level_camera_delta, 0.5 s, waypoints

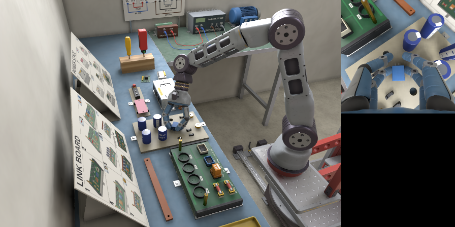R 15 689 791, -18 82 -54, -95 0 32, 18, tips 18 -18 147, 18 17 147, -18 20 147, -18 -20 147. Base. Camera 715, 0 62 79, 100 0 0

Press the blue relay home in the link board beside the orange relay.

R500500500500500500519t500490500i500511500m500500497r500501497
